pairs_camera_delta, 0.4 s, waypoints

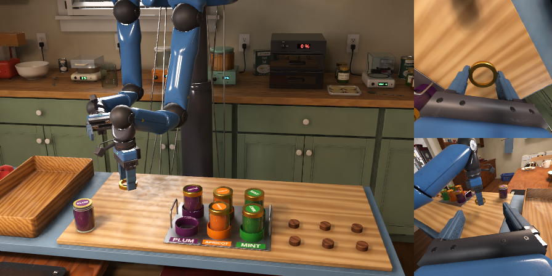R -368 -14 1594, 36 48 -80, -93 14 -33, 86. L -258 144 1437, 2 93 36, -49 -31 82, 59. Base. Camera 731, -2 -93 -36

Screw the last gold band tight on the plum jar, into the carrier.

R: position x=+0 y=+0 z=+0 | L: position x=-78 y=+1 z=-123 rotation rx=-0.5 ry=-13.0 rz=-5.2 grip=-10 | base forward=+0 left=+0 turn_left=+0.0
